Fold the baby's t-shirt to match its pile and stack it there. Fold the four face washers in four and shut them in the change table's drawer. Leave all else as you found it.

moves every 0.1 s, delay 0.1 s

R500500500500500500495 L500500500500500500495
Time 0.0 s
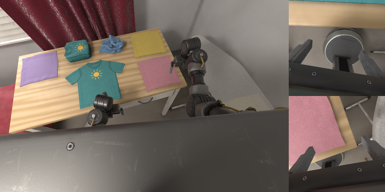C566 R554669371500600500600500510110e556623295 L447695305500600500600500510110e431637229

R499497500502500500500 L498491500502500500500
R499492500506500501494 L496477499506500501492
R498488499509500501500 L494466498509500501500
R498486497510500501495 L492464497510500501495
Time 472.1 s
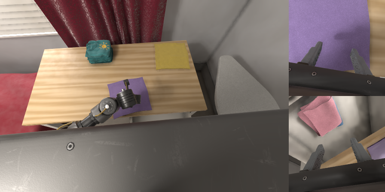C566 R533677280478593529405473516062e611619271 L477673325502592539600501492063e415632259

R506492512501516504496e493512447 L480494511497515501500
R505496512500514503500e498505468 L483496509498512501500
R504498511499512503500e505498486 L487497507498509501496
R503499511498511503500e512494500 L490498507498507501500
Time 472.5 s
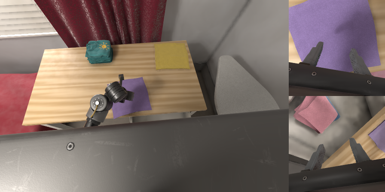C566 R534674284480592533412468536058e608624253 L470672330509593535596501473059e428636246

R502499510498510504500e518488512 L491499506498507501500
R502498509498508504500e523482528 L492498505499506501500
R501497509498507504497e527474545 L493498504499506501500
R501497509498507503500e526468558 L493499504499505500496
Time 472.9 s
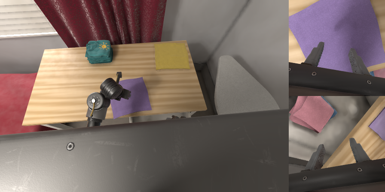C566 R535673288479592533419465548058e614620257 L466671331511594531593501464059e438636244

R502498507497507503500e520463563 L493500505499505500500
R503498505497507503500e512464562 L494499505499505500500
R504498502497505502500e507470549 L495499503499504501500
R503498499498503501500e503481528
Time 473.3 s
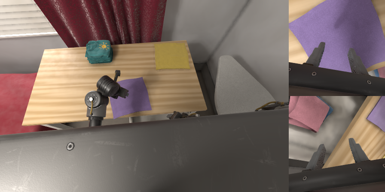C566 R536673292479592533426463556055e622607279 L464671333513595529590500457055e445635245

L499500499500501500500e497501497
Le495502495
R500500497 Le493502494
L500499501500500500497e491502495
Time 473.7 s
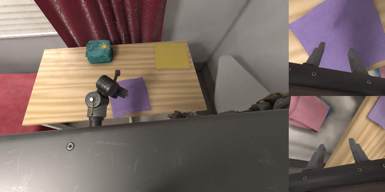C566 R537672292479592532427464558055e622602287 L463671333514595529590501455055e446635245

R500500503499502501500e498491516 L498500502499502500500e493502497
R501499508498505502500e495482532 L495500503499504500500e501500500
R503499510498506502500e494480534 L494500503499504500500
R504500506498504501500
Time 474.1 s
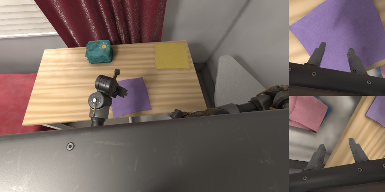C566 R537672295479592532430463561055e621599293 L462671334515595527588500452052e445635244

L499500501500501501500
R501501500499501501497 L499499500500502501500e495501501
R502500505499505502500 L496499502499504500500e500500503
R504499510498507502500 L494500503499505500500e505499505
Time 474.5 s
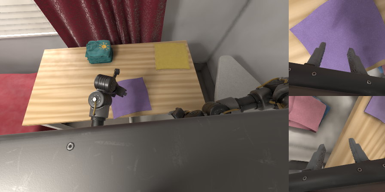C566 R538672296479593531433463564055e620596298 L461671334515595526586500450052e445635245

L496500503e503499504
Le498500502
R501501501499501500500 L499499501500501500497
R502500506499504502500 L497499501499503501500
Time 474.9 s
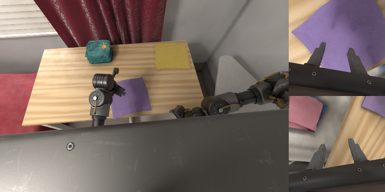C566 R539672298479593531437463569052e619593301 L460671335516596525584500446052e446635245

R504499512498508503497 L495500503499504501500e498499508
R505499516497510503500 L493501506499505501500
R504499517497509503500 L493501506499506501500
R502500510498506502500 L494500504499504501500
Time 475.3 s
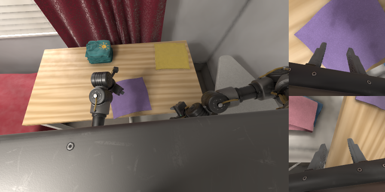C566 R540672303478593530447463576049e619590305 L457671337516596522581500441049e446634248

L497500501e495501504
R501500500 L499500499500500501497e493501503
R501500505499503501500 L498500501499502501497e495500505
R502500512498507503497 L494500505499504501500e498498508
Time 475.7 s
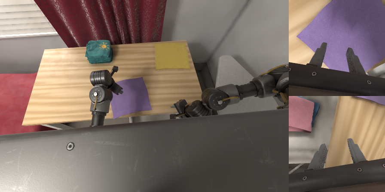C566 R541672305478593530450463579049e619588306 L456671338516596521579500439046e445634250

R502499517497509504500 L492501507499505501500e499498510
R503499518497509504500 L491501507498506501500
R502499517497509503500 L492501506498506501500
R501499515497510503500 L492501506499506501500
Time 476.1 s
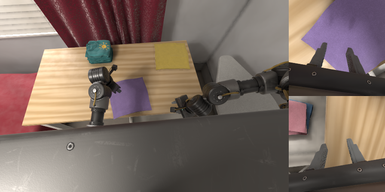C566 R542672311477593529462464585046e620585307 L453671340516597518574500433046e445634253

R500500510498507503500 L494501504499504501500
R500500505
hold
hold
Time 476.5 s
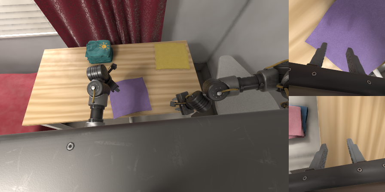C566 R542671315477593529470465589046e620584308 L452671341516597516571500430046e445633256

hold
R499500507499504501500 L497500503500502501500
R498500514497507502497 L493501506499505501496
R493500525495506501500 L488503510498509502500
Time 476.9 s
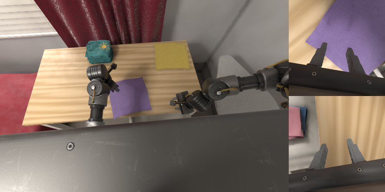C566 R541671317477593529473465590046e620584308 L451671342515598515570500429046e444633257

R486501533493502500500 L486504512497511502500
R476501540492501498500e462490535 L485504514497511503500
R468502541492500498497e454491536 L485504513497511503497
R467501535493500498500 L487504510498510502500
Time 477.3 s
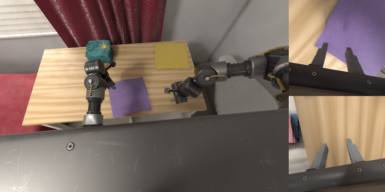C566 R534672330478595521477474594040e611580317 L445673347514599509559500419039e443631264

R471501528495500499500 L490503507498508501500
R475501523496500499500 L494502505499506502500
R476502522496500499500 L495501505499506502500
R475501522497500499500 L495502504499506502500
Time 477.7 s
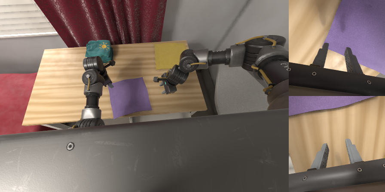C566 R523673341479597514476482595040e595579327 L442674350512599506550499413039e441629270

R473501522497500499497 L494503504498506501497
R473502522496500499500 L495503505498506501500
R473502521496500499496 L495503504499506501496
R474502520496500499500 L496502503499506501500
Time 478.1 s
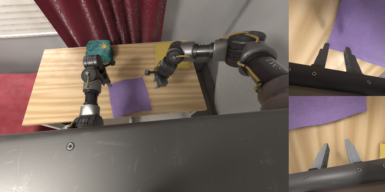C566 R513673350481598508476487596036e582579331 L440675352511599502542497409035e439628273

R475502519497500499500 L497502503499506502500
R476502518497500499500 L497502503498505502500
R475503518496500499500 L497503503498506501497
R471504521495500499497 L497503503498508502500
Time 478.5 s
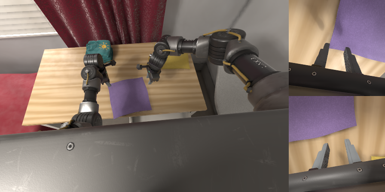C566 R502675358482598503476493597036e567579334 L438676353509600499535496406032e438627276

R468505523493500499500 L497504502498510502500
R474506518492500498500 L498505501
R481505513493500498500e431497484 L499505500499503500500
R491505507 L500505499
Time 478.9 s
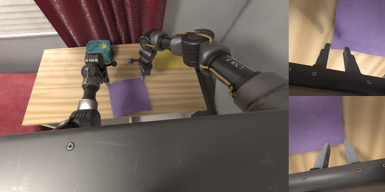C566 R491677365484598492475504597033e542578332 L438678354507600496525494403032e436626278

R498504505 L501505499
R502507501 L502505500
R502508500 L502506501
R501509500 L500506501
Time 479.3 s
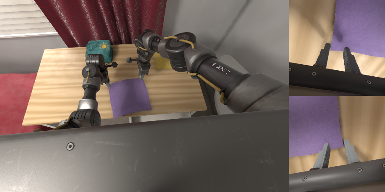C566 R490679367484598491475505597033e529579328 L438680354507600496524494403032e436626278

R499508500 L499506500
R499505500
R500502500 L500501499
hold
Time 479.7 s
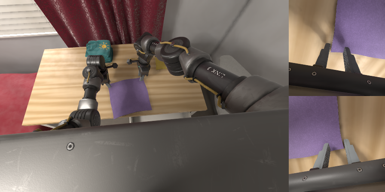C566 R490682367485598491475505597033e526581325 L438682354507600496524494403032e436626279

hold
hold
hold
R500503500 L500503500
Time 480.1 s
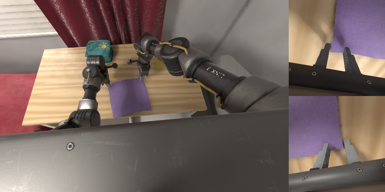C566 R490682367484598491475505597033e525581325 L438682354507600496524494403032e436626278

R500505500 L501505500
R500506500e496505495 L501506500
R500506500e498503497 L501506500
R500507500e498504497 L501506500
